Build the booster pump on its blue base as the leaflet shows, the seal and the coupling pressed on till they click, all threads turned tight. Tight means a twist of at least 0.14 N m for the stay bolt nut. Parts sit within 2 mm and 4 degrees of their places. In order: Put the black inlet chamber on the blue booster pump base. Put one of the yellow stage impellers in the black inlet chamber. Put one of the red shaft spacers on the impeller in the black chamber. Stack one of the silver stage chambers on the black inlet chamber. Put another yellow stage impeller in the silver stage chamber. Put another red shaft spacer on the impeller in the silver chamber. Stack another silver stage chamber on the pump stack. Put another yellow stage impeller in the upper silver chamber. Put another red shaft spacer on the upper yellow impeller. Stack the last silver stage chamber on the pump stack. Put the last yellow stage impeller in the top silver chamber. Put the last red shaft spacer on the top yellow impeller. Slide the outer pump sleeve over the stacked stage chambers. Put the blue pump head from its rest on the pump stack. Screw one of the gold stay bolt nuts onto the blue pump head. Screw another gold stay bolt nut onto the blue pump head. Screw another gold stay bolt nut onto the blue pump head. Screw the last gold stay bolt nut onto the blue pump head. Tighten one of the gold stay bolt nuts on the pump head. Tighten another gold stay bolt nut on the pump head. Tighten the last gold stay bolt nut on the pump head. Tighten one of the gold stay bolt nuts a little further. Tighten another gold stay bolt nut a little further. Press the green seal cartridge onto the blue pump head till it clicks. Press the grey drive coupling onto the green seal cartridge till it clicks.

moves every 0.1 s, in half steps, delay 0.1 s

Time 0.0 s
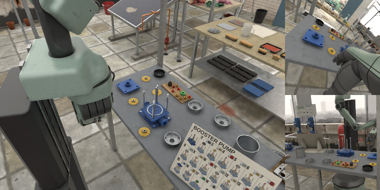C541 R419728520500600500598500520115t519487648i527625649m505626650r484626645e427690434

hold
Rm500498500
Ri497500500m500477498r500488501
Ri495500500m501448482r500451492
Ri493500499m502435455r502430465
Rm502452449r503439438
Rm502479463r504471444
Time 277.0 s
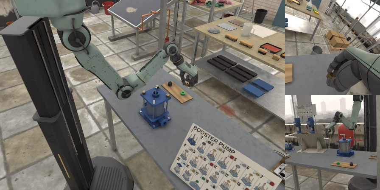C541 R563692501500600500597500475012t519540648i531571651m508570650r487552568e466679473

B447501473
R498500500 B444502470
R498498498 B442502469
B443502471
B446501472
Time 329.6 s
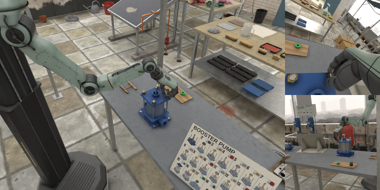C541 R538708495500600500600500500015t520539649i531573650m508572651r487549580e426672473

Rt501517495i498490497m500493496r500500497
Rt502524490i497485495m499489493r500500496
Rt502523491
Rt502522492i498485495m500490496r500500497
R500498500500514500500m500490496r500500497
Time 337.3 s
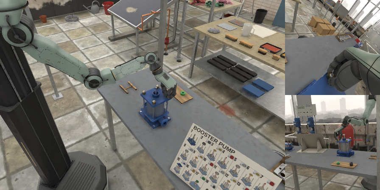C541 R538708495500600500584500445009t514542647i531571650m508569650r487552568e430667482

Ri499500500m501502500
Rt500499500
Rt501499500i500501500m500501500
Rt501495500i500505499m500505499r500500501
Rt504490500i500509499m500510499r500498505
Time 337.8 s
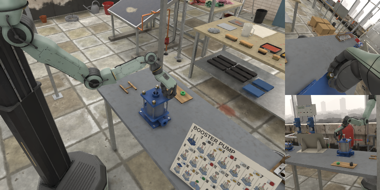C541 R538708495500600500584500445015t513539648i531574650m509573650r487552568e430667482

Rt504492501i500510500r500499506
Rt504495501i500505501m499504501r500499506
Rt503499501i500500501r500499506
Ri500498500r500498505
Rr500498504
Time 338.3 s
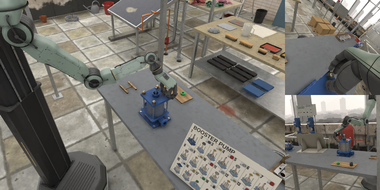C541 R538708495500600500584500445031t519531649i530581650m508581650r487549577e430667482

hold
hold
R500468500500498500500r500500501
R496436501500496500500
R480420502502494500500
R457422507500494500500
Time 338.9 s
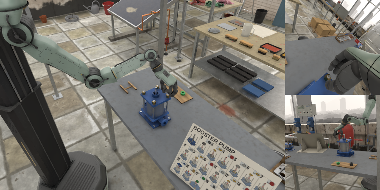C541 R537699495500600500585500447030t519532649i530580650m508581650r487548580e430667482

R430442515500494500500
R408470519500494502500
R398494520500494502500
R400512519498494502500
R408536518498494502500
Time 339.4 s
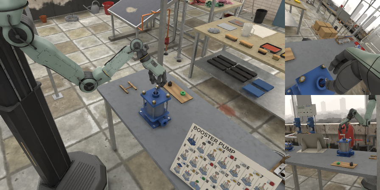C541 R512689500501600500588499452030t519532649i530580650m508581650r487548580e415677482

R423556514500492502500
R453564508
R480562504500496502500
R495554503
R500544500
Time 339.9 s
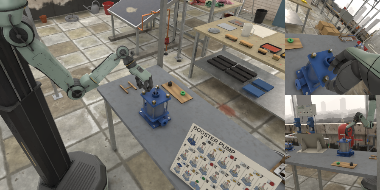C541 R500703502500600500590500457030t519532649i530580650m508581650r487548580e401684477

R500524500
hold
hold
R500500498
hold
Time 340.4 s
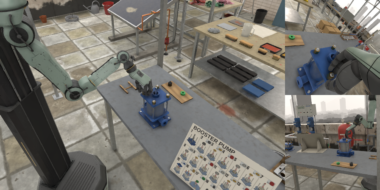C541 R500708502500600500590500457030t519532649i530580650m508581650r487548580e400685477

hold
R500500500500522500500
R500500500500540500500t500502500i500498500m500498500
R500500502498528500500t500506500i500495500m500494500
Rt500509500i500492500m500491500
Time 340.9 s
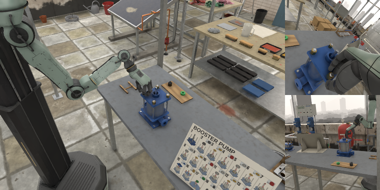C541 R500708503500600500580500440026t519534649i530579650m508579650r487548580e403683480

Rt500505500i500495500m500494500
R500500498t500505500i500495500m500494500
Rt501500500i500499500m500499500
Rt502516495i499492497m500492496r500500498
Rt503530488i498485494m499487493r500500496
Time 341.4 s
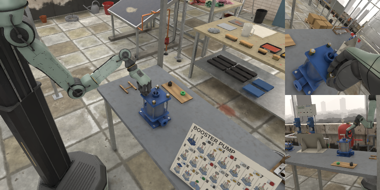C541 R500708502500600500580500440013t520540649i531573650m508571650r487548580e403683480

Rt504534485i497482493m499484492
Rt503527489i497486495m499489495r500500496
R502498498500504500500t504529487i497484494m500487494r500500497
R502498498500528500500t504528488i497485494m500488494r500500497
R502498500500554500500t504529487i497484494m500487494r500501497
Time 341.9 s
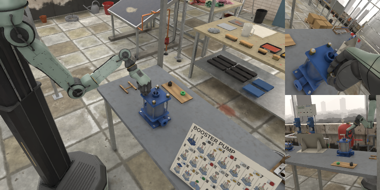C541 R500708503500600500578500437008t519543648i532571649m508569649r487548574e404682481

R502498500500566500500t504531487i496484494r500501497
R502498500500562500500t504533485i496483493m499486493r500501497
R502498500500540500500t504531487i496483494r500501497
R502498498t504529488i496485494m500487494r500501497
Rt504527489i496486495m500488495
